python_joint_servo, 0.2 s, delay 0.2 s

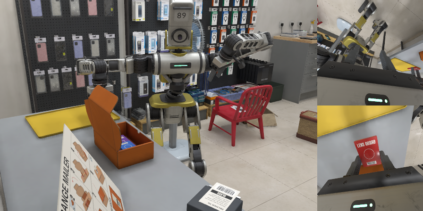R joints 80 86 -68 108 -87 101 -2, 357 -431 112, 0 0 -100, -41 91 0, 54. L joints 128 39 -108 100 -31 97 -84, 324 123 250, -45 -21 -87, 58 -81 -11, 60. Torso joints 310. Base. Camera 1657 -360 602, -93 14 -34, 15 99 1
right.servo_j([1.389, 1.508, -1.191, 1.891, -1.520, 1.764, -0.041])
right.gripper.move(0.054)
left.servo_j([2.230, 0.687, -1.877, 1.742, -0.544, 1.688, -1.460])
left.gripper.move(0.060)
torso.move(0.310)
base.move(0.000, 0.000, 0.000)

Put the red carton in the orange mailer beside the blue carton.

right.servo_j([1.520, 1.107, -1.318, 1.550, -1.599, 1.776, 0.012])
right.gripper.move(0.044)
left.servo_j([2.230, 0.687, -1.877, 1.742, -0.543, 1.688, -1.460])
